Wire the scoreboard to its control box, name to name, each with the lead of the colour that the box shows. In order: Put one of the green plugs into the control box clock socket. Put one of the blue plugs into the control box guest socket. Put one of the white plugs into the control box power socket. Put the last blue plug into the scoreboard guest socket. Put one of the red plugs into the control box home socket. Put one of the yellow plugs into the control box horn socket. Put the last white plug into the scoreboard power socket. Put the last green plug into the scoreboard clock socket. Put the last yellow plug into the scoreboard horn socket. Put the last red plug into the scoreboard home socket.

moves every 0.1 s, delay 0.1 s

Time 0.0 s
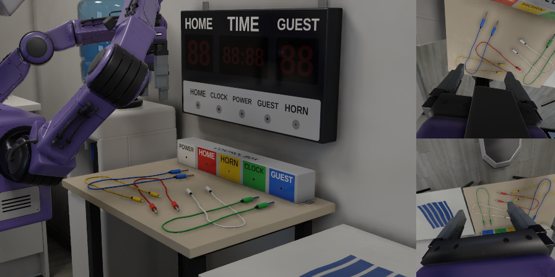C512 R463537571500600500435500576094e459524499 L456558669500600500565500424094e378519642

hold
L498498498498501499500
L495496495495502497500
L491491490490504494500
L486487485486505492500
L483484480482507490500
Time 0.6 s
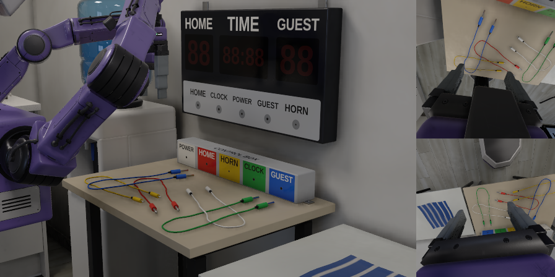C512 R464537571500600500435500576094e459524499 L455557667504600494563493423094e373516644

L481482478480507489500
L480481477479508488500
L480480478479508488500
L479479477479508488500
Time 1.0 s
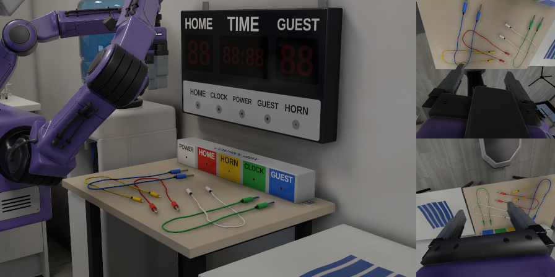C512 R463537571500600500435500576094e459524499 L449551660514595473554469422094e361511649

L479479478479508488500
L479479478479508488500
L479479478479508488500
L481481480481508490500
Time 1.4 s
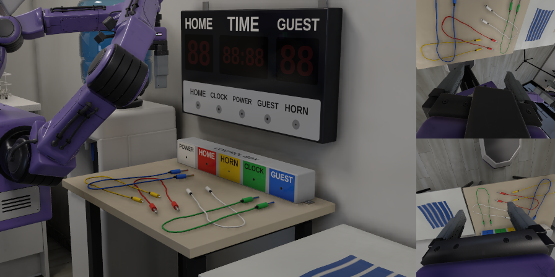C512 R463537571500600500435500576094e459524499 L443546654522586453544448426094e352509654

L484484484484507491500
L489489489489505494500
L494493494
hold
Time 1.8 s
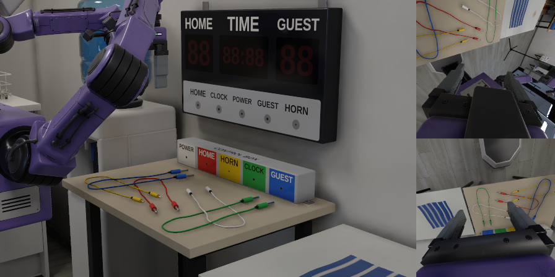C512 R463537571500600500435500576094e459524499 L438540648527572436531431435094e343510660

hold
hold
hold
B500500501
B500500508
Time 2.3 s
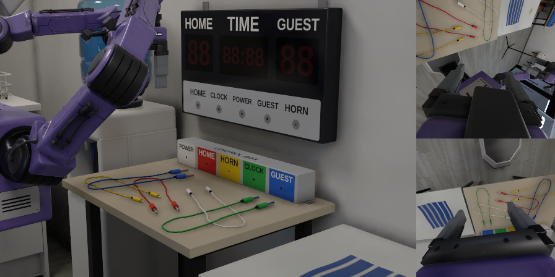C512 R463537571500600500435500576094e459524499 L437539648527571435530430436094e343510660

B500500521
L499500501 B500500536
R499499502 B500500549
L498500502 B500500559
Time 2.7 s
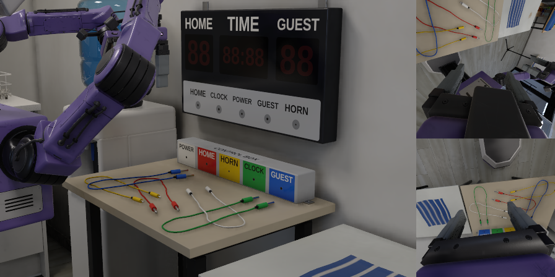C512 R463537577500600500431500572094e462524504 L433539652530571437534430437094e337510659

R499500502 L498500501 B500500567
R499500501 L498500500500499500500 B500500572
L499500500 B500500575
B500500574
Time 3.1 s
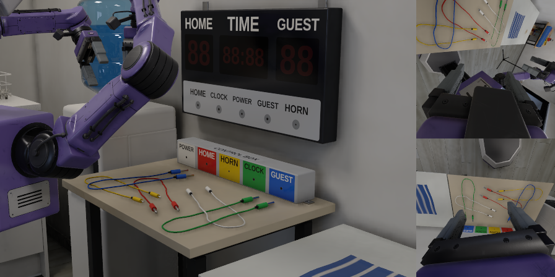C512 R457537600500600500417500555094e473524532 L411540666544571445547430447094e313510650

B500500571
B500500565
B500500557
B500500546
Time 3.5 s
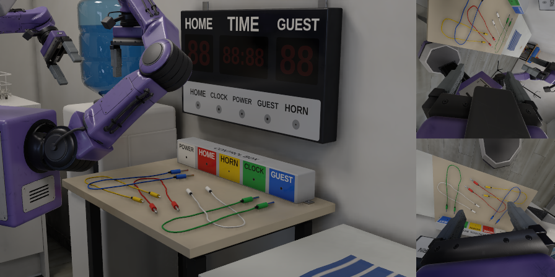C512 R447537620500600500407500537094e477524556 L388540675554571456558430458094e297510640

R501500499 B500500533
L501500499 B500500518
L502500499500501500500
R502500498
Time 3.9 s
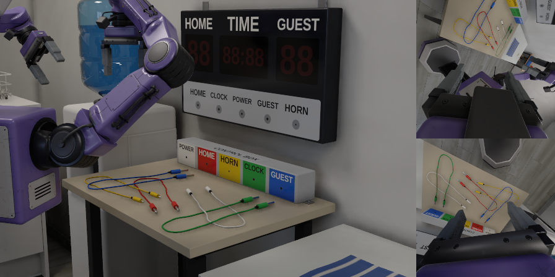C512 R441537628500600500404500529094e477524564 L378540677558571461561430463094e292510636

hold
hold
hold
hold
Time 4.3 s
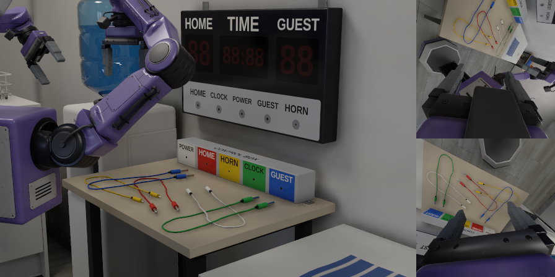C512 R442537627500600500404500529094e477524563 L379540677558571460561430462094e292510636

hold
R498501499500500501500
R495501498499500503500
R491502498499500505500
R487502497498500508500e501501499
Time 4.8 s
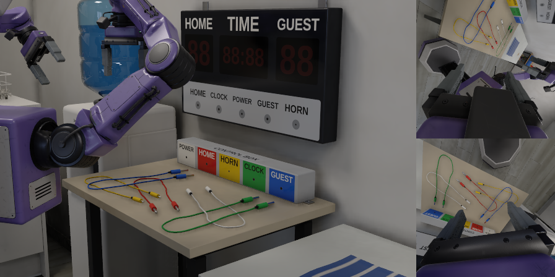C512 R441538627498600499404499529094e478524563 L379540677558571460561430462094e292510636

R483503496498501511500e502502498
R479503495498501513500e502502497
R474502494498501515500e503504497
R471501495497501518500e503504497
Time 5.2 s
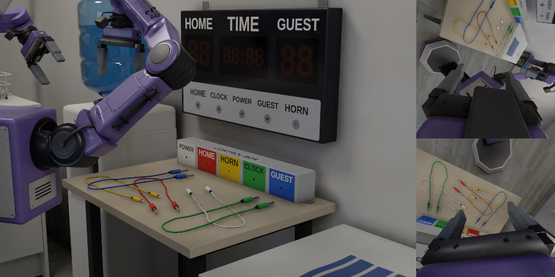C512 R437538626489599498405490530094e478525563 L379540677558571460561430462094e292510636

R467500496497501520500e504505497
R464497497498502523500e505506497
R462494498499502525500e505507496
R460491500500503527500e506508495
